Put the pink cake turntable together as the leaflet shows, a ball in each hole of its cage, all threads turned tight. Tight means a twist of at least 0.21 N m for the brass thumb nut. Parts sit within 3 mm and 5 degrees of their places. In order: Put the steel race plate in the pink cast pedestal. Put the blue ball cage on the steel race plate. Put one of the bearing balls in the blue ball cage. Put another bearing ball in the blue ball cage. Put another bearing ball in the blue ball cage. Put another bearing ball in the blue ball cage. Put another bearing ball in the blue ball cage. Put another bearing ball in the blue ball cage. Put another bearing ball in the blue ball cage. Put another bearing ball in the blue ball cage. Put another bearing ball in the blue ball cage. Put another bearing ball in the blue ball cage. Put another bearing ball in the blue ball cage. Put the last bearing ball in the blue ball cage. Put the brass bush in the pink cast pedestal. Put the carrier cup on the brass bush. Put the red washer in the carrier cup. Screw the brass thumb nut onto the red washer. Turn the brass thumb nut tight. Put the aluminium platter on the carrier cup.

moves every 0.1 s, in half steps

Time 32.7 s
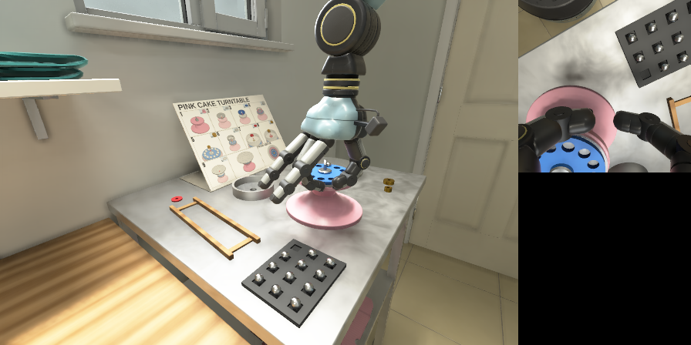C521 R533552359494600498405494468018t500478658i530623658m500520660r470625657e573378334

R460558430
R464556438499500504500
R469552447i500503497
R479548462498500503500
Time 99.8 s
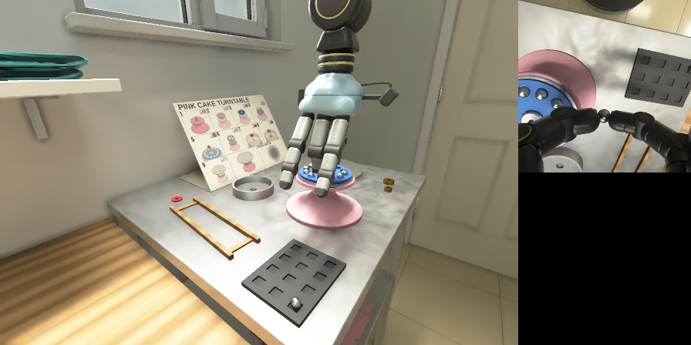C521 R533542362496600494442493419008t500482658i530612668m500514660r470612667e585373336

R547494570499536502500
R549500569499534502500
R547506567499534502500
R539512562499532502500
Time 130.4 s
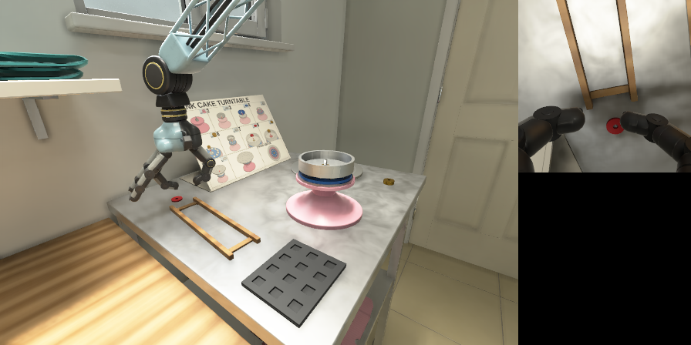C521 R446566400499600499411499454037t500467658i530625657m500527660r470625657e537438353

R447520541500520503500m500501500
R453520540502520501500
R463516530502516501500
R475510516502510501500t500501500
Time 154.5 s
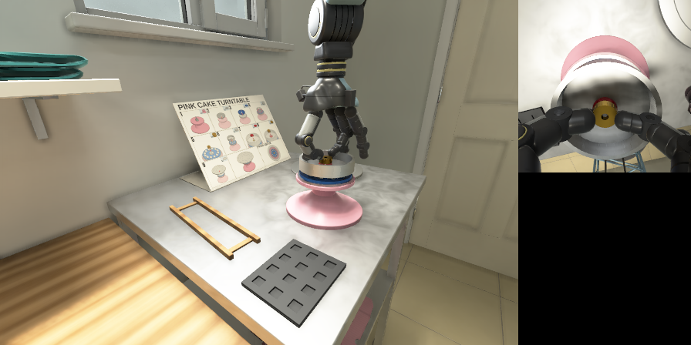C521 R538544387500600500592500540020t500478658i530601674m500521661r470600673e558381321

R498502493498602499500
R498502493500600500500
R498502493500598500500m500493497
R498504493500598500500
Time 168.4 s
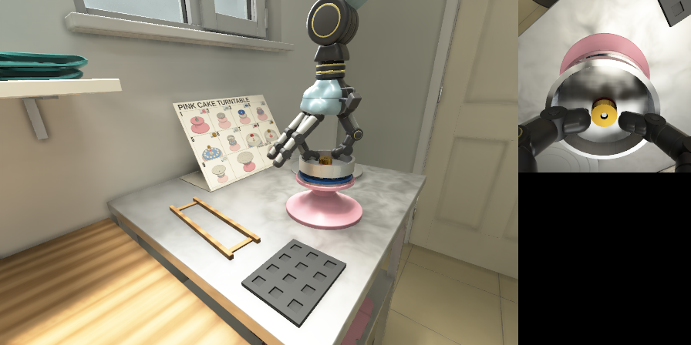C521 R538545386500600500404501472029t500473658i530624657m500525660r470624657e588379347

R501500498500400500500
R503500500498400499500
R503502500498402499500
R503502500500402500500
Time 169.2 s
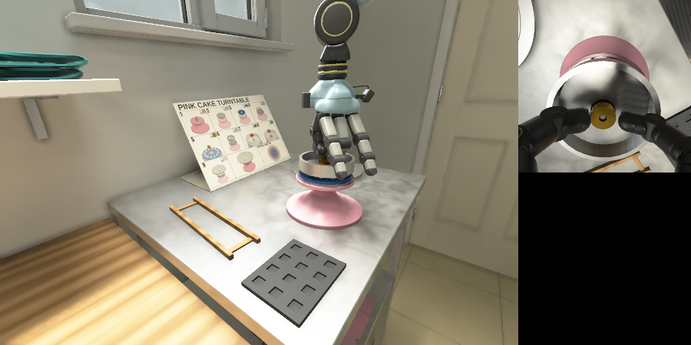C521 R539545386500600500527500404029t500473658i530624657m500525660r470625657e607385361

R503502502498404499500
R500502503500412500500
R500502503500420500500
R500502500500436500500
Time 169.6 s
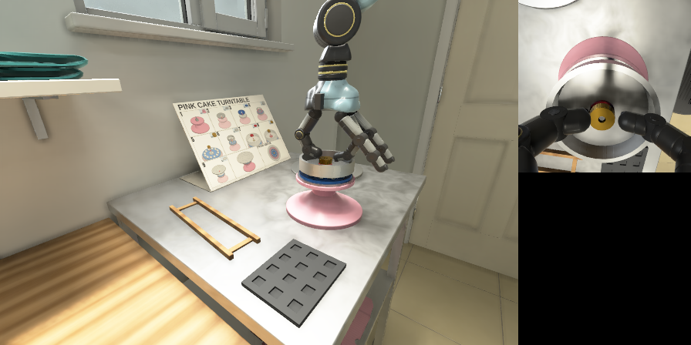C521 R539545386500600500582500443029t500473658i530624657m500525660r470625657e615391368

R500502500500452500500
R501502498500470500500
hold
hold
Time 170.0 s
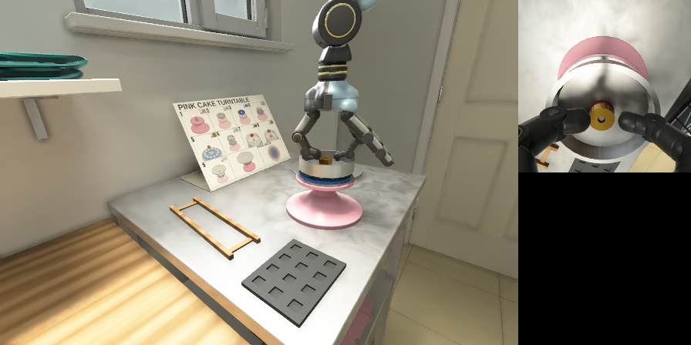C521 R539546386500600500594500465029t500473658i530624657m500525660r470625657e618393370

R498500496
R495500496
R495500496
R498500499
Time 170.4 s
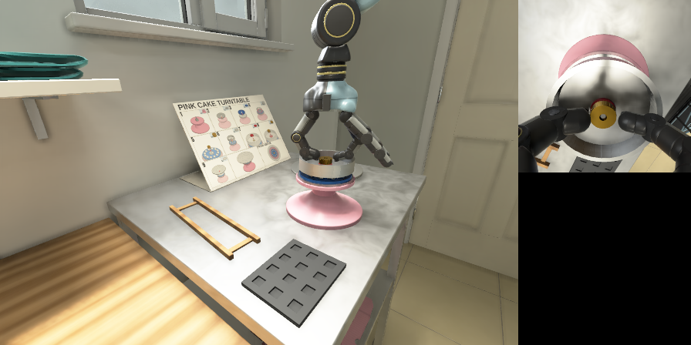C521 R538546386500600500593500464029t500473658i530624657m500525660r470625657e617393370

hold
hold
Rt500502500m500499500
Rt500505500m500496500
hold
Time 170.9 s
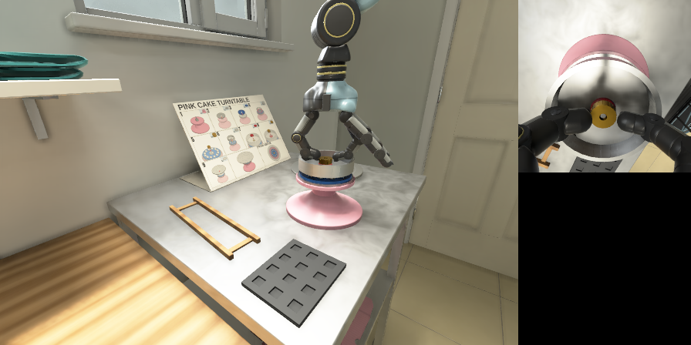C521 R538546386500600500593500464025t500475658i530624657m500523660r470625657e617393370

Rt500499500m500496500
Rm500496501
Rt500500499m500499499r500499501
Rt500503498i500496504m500497498r500496504
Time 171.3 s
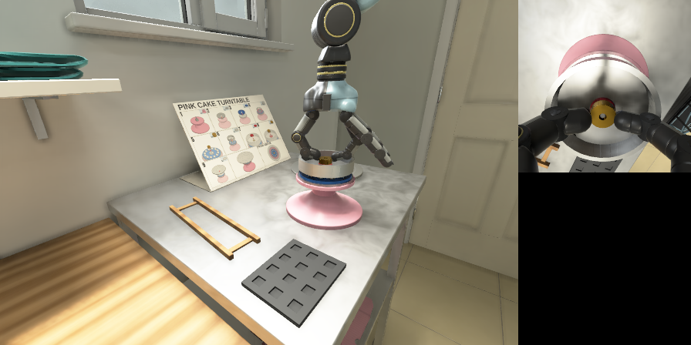C521 R539546386500600500593500464023t500474658i530624657m500520660r470625657e617393370

Ri500493506r500493506
R500500500500502500500t500503499i500493506m500498499r500493506
R500500500500512500500t500503500i500493505r500494505
R500500500500524500500i500493505r500494505
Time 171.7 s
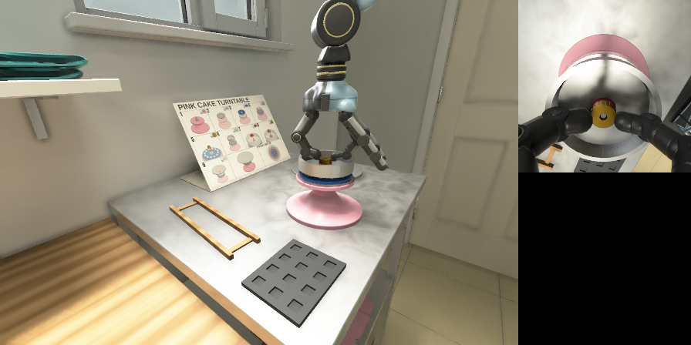C521 R538546386500600500592500460022t500475657i530617663m500521659r470618663e616392370

R498500499500546500500i500493505m500497499
R500502497499568502500i500493505r500498501
R500502497500582500500t500503499i500494504m500496499r500499500
R500502497500592500500i500495503r500499500
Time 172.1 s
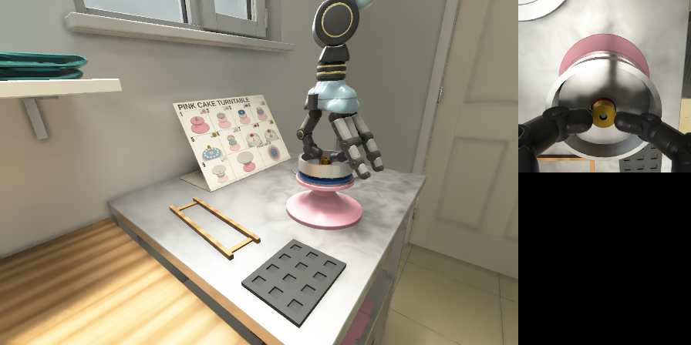C521 R538546386500600500556500417022t500475658i530608670m500520659r470610669e611388365

R500502497500596500500
R500500497500596500500i500498501r500505496
R498500496500598500500r500507495
R498502496500600500500i500501499
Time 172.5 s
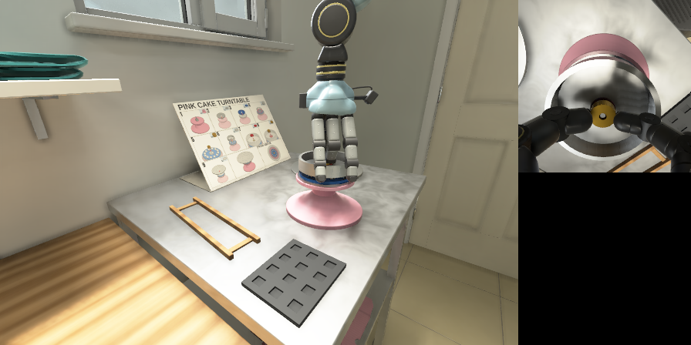C521 R538546386500600500484500401022t500475658i530605671m500520659r470609670e602384358

R497502498500602500500r500507495
R497502498500604500500i500502499
R497502498500604500500m500498499
R497502498500604500500
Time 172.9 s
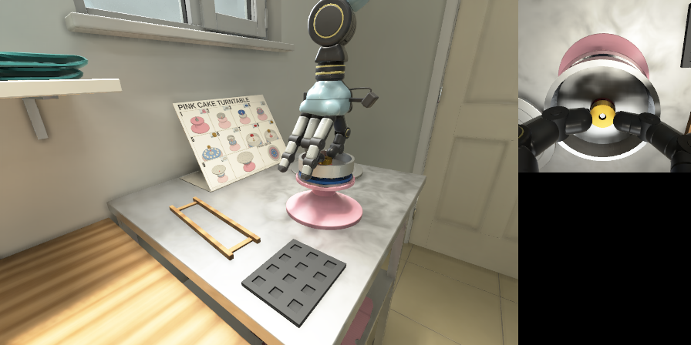C521 R538546386500600500425500434022t500474658i530608670m500519659r470612668e593380351

R497502498500606500500
R497502498500606500500
R497502498500606500500
R497500498500606500500
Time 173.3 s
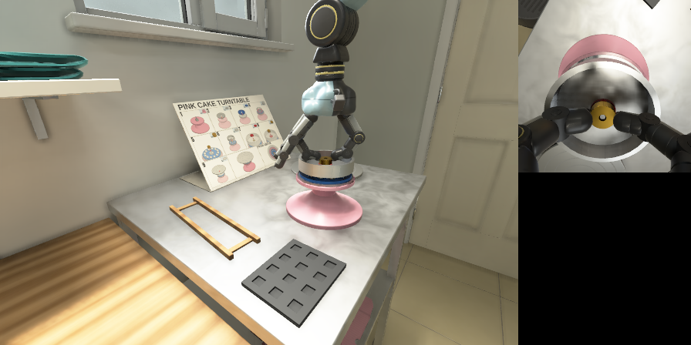C521 R538546386500600500402500520021t500475658i530608670m500519659r470612667e584379344

R496500499500606500500
R497500500500606500500
R497502500500606500500
R499502502500604500500t500504498m500497499
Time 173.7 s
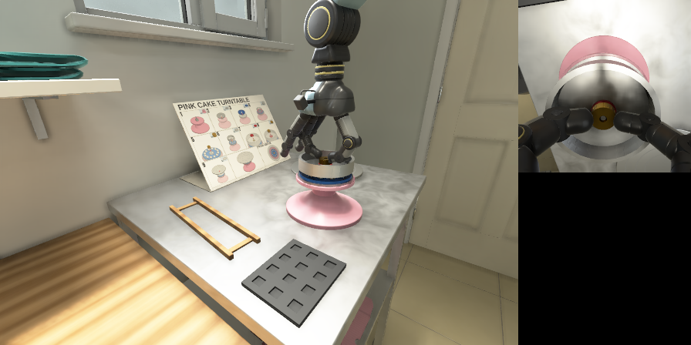C521 R538546386500600499448501585021t500476658i530608670m500520659r470612667e575379337

R500500500502604501500i500499500m500496499
R500502500500606500500i500497501r500501499
R500502500500606500500t500505498i500495502m500494498r500500499
R501502498500606500500i500494503m500493497r500499501
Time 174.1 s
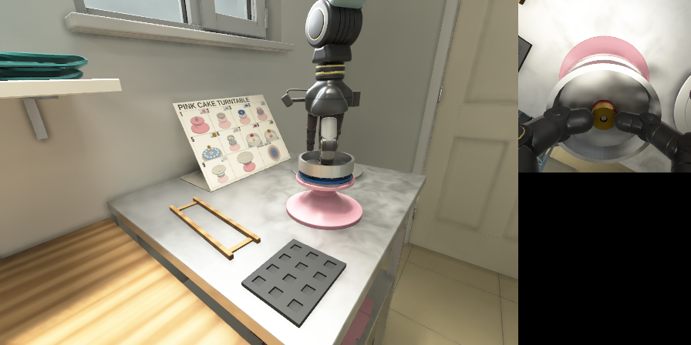C521 R538546387499600500526500596020t500476658i530604671m500520659r470609670e567379330

R501502496500606500500i500494503r500499500
R501502496498606499500i500495503
R501502496498604499500i500495503m500492497r500501499
R501502496500602500500i500496502r500503498e451518459
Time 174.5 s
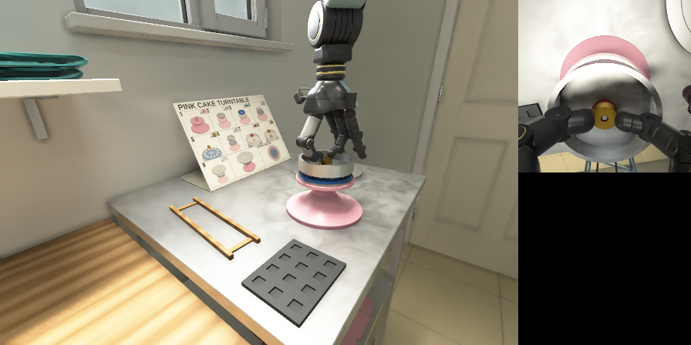C521 R538546387499600500588500547020t500477658i530597675m500521660r470604673e558381323

R500502493500600500500i500497502
R499502492498600499500i500498501
R498504493498600499500
R498504493498598499500r500503498
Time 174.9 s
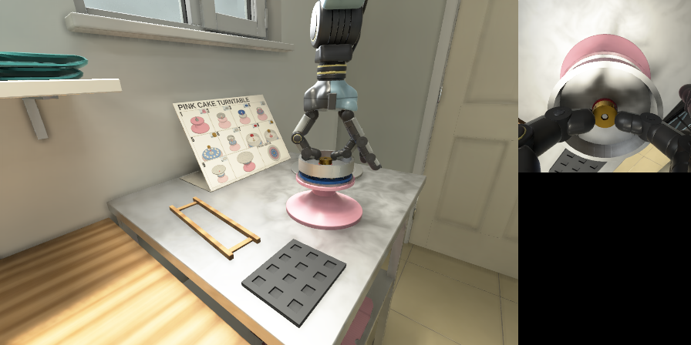C521 R539546387500600500596500472020t500478657i530595676m500521660r470605672e548386314

R498504493500594500500
R498504493500588500500
R496504492498578499500
R496504492498560499500
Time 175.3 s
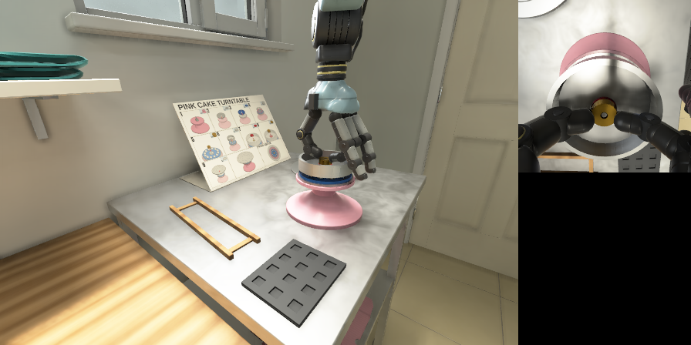C521 R539546386500600500560500420020t500477658i530595676m500520660r470605672e541391307

R496504495500542500500
R498504496500522500500
hold
hold
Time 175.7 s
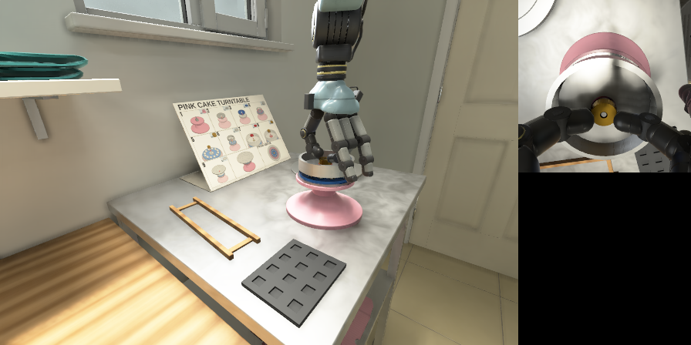C521 R538546386500600501548501412020t500476658i530595676m500520659r470605672e538392305

R498504496498492499500t500503499m500495498r500502499
R500502497498482499500t500501500m500498500r500501500
R501502498500460500500t500499500m500501500
R503502500500436500500
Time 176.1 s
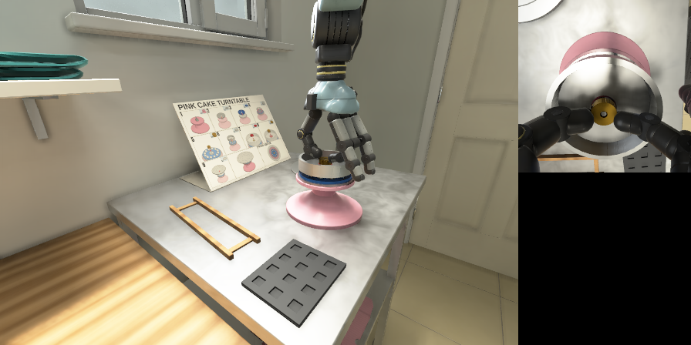C521 R539546386500600501565501424021t500476658i530595676m500520660r470605672e540391307

R504500501500418500500t500499500m500502500
R503498502500408500500t500499500
R503498502500404500500t500497500i500502499m500503500r500502499
R503498502500404500500i500507497m500503500r500505497
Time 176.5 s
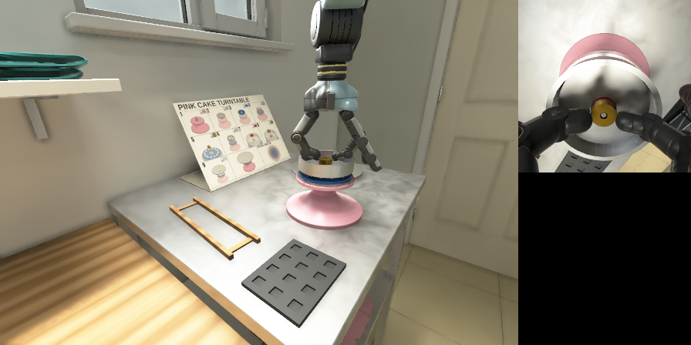C521 R539546386500600500599500485025t500474658i530596676m500523660r470605672e548386314

R503500502500402500500i500516491r500508494
R500498503500400500500t500499500i500517490r500514489
R500498503500400500500i500516489r500512491
R499498502500400500500i500514490
